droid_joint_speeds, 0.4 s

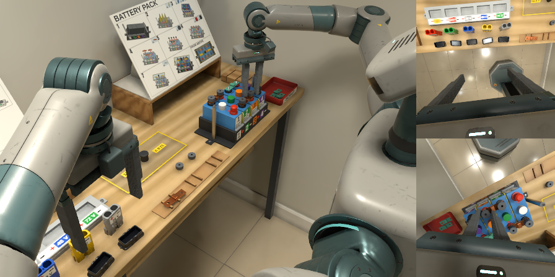R joints 110 69 -104 105 -81 94 75, 540 -459 134, -1 0 -100, 64 77 0, 31. L joints 124 56 -92 119 -60 103 -113, 451 287 292, 0 0 -100, 0 -100 0, 128. Torso joints 617. Base. Camera 81 565 803, 41 -67 -62, -85 -53 0

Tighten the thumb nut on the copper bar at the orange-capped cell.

[-0.06, 0.00, 0.07, 0.00, -0.02, 0.03, -2.07, 0.76, -0.01, 0.00, 0.00, 0.01, -0.01, -0.01, 0.00, 0.00, 0.004, 0.000, 0.000, 0.000]
